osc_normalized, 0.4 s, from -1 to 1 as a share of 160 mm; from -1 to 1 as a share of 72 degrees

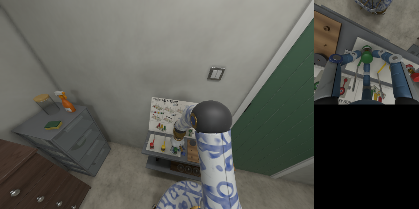R 411 161 59, 0 -1 -100, -1 100 -1, 32, tips 0 -24 146, 21 12 147, -21 13 147. Base. Camera 21 177 786, 73 23 -65, 30 -95 0

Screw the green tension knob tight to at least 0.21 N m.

[0.000, 0.000, 0.004, 0.000, 0.000, -0.150, 0.66, 0.000, -0.011, 0.002, 0.007, 0.006, 0.001, 0.032, -0.019, 0.000, 0.000, 0.000, 0.000]
